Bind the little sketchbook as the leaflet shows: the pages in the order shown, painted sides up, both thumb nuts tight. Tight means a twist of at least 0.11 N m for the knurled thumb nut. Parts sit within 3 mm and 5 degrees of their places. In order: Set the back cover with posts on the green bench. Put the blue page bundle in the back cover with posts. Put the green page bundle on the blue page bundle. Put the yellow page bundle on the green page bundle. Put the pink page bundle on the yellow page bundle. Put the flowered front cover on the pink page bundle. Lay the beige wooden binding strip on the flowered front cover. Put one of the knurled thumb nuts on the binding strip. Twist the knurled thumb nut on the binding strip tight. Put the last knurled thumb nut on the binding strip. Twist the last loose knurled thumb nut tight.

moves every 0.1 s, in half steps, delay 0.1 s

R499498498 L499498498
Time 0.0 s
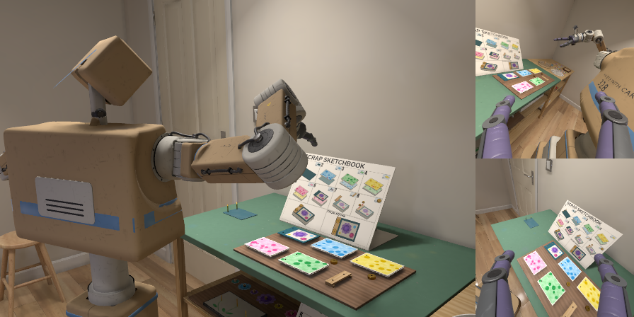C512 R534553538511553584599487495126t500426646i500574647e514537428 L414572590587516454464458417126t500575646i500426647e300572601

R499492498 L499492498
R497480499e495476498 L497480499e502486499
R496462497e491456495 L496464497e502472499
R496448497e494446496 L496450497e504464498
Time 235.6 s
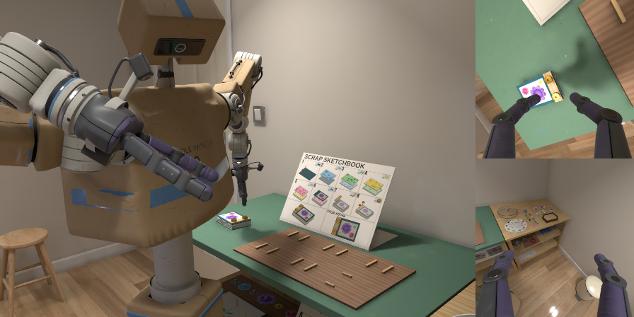C512 R488530361585553493501486401126t500426646i500574647e377510377 L501617631504597523515522404048t500533646i500468647e509494612

L494472474513500498500t500504500i500495500
L496474478512500497500
L498478481510500497500t500503500i500497500
L497484486506500499500
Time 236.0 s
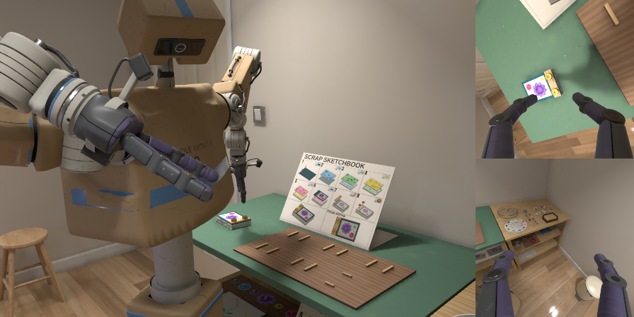C512 R488530361585553494501486401126t500426646i500574647e377510377 L500612626506595532516531406057t500537646i500463647e508490610

L498490492504500500500t500501500
hold
hold
hold
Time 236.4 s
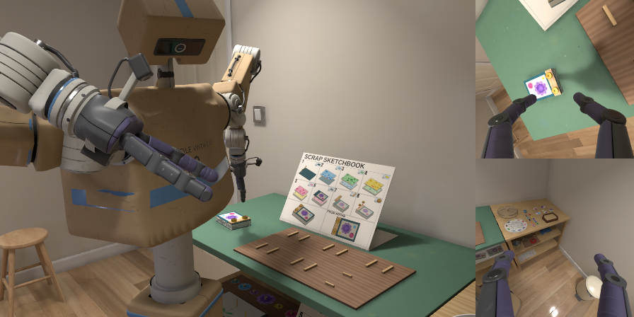C512 R488530361585553494501487401126t500426646i500574647e377510377 L500610625506594535516533407060t500539646i500463647e508489610

hold
hold
hold
hold
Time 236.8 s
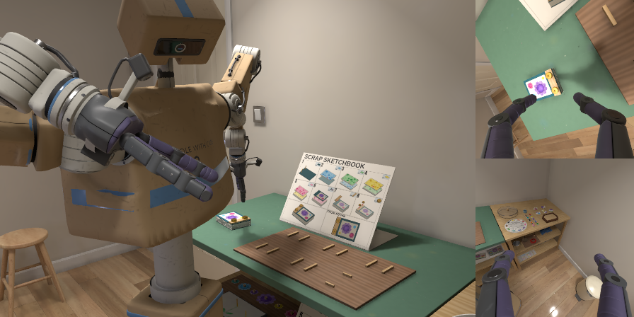C512 R488530361585553494501487401126t500426646i500574647e377510377 L500610625506594534516533407060t500539646i500462647e508489610

hold
hold
hold
hold
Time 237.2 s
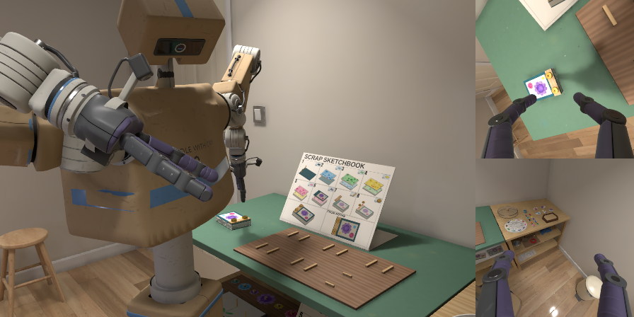C512 R488530361585553494501487401126t500426646i500574647e377510377 L500610625506594534516533407060t500539646i500462647e508489610

done
